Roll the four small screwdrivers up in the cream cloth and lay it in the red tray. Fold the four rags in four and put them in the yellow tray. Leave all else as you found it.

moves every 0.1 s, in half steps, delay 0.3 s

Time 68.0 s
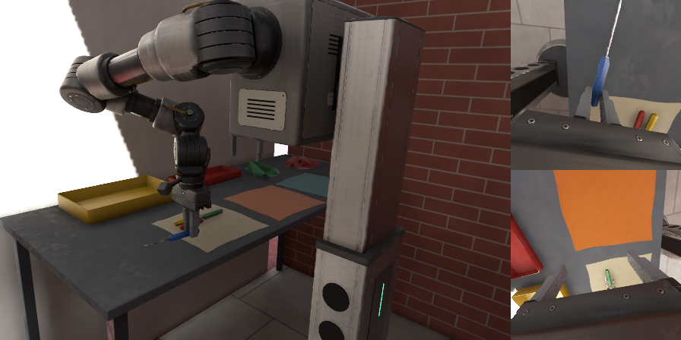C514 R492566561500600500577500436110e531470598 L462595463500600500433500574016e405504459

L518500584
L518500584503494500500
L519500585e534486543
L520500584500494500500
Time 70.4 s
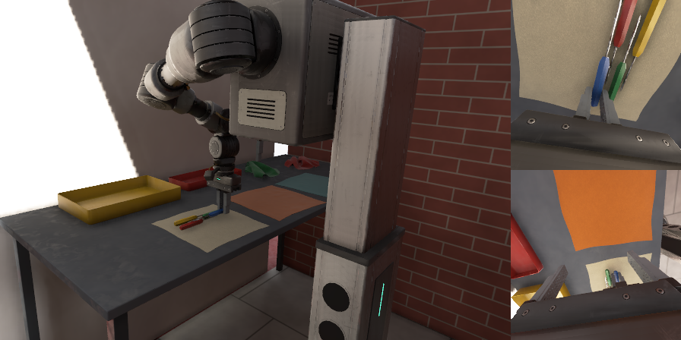C514 R492566561500600500577500436110e531470598 L476604524501600500423500564016e436506490

L500508500
hold
hold
hold
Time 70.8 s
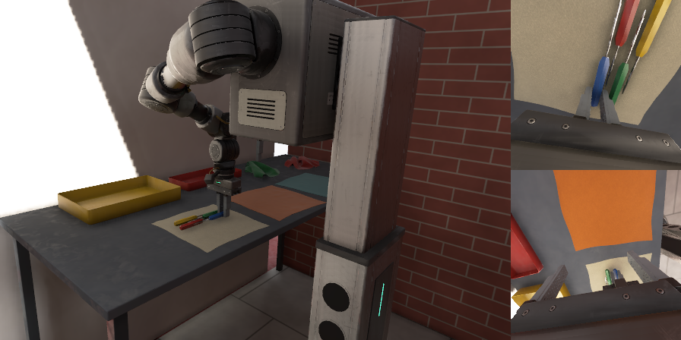C514 R492566561500600500577500436110e531470598 L477607524501600500423501564016e437508490

L501502498500500500510
L501502498500500500506
hold
hold
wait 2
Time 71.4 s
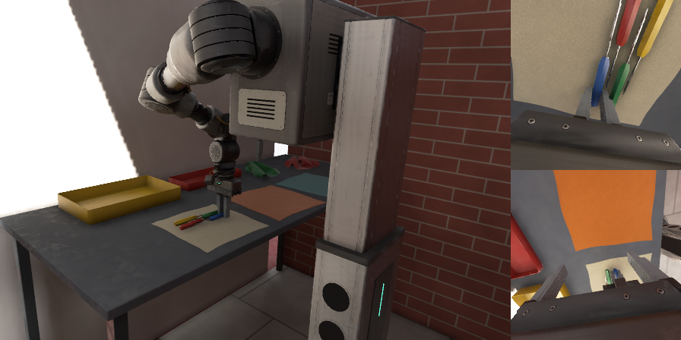C514 R492566561500600500577500436110e531470598 L477608524501600500423500564018e437508489

hold
L500486500
L498468499
L491450495
L482442490499500502503
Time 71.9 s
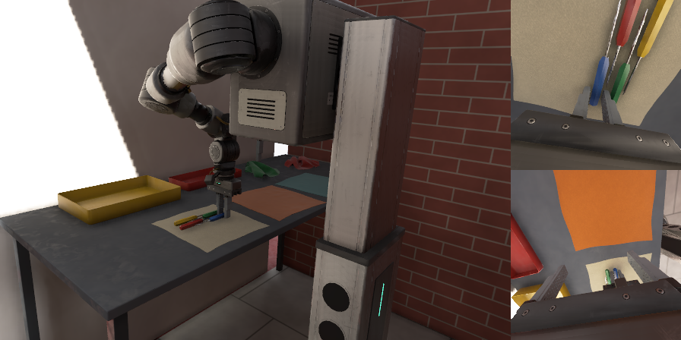C514 R492566561500600500577500436110e531470598 L477608524501600500423500564022e437507490

L459452486
L439468479500500500506
L427484474e443470465
L426492473e446476461
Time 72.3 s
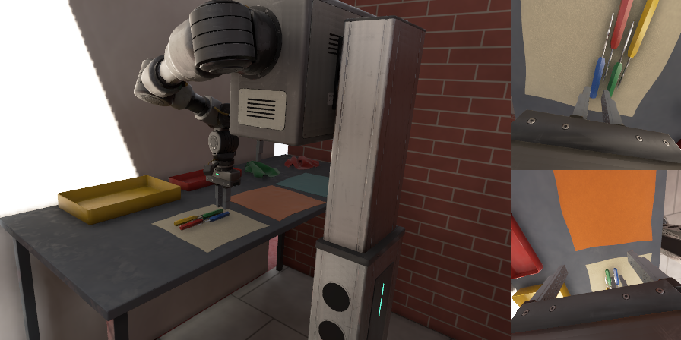C514 R492566561500600500577500436110e531470598 L475598523500600500423500564022e434502489

L426498473
L426498473500500500505
L426500473
L424500474
